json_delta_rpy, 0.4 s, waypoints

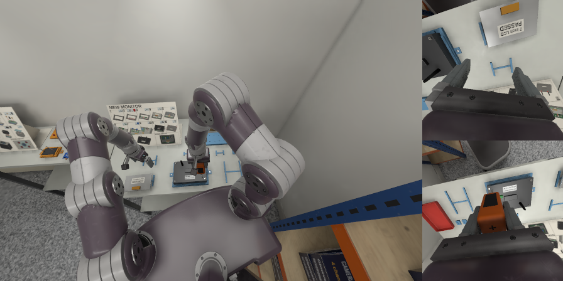R 305 -108 244, -1 -1 -100, 35 94 -1, 46. L 497 163 146, 1 0 -100, 70 71 0, 94. Base. Camera 6 -30 926, 50 -23 -84, -41 -91 0

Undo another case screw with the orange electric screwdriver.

{"right": {"position": {"x": 32.1, "y": 79.7, "z": 0.6}, "rotation": {"roll": 0.2, "pitch": 0.0, "yaw": 0.1}, "grip": 0.38}, "left": {"position": {"x": 0.7, "y": 0.8, "z": -1.0}}, "base": {"forward": 0.1, "left": 0.1, "turn_left": 0.0}}
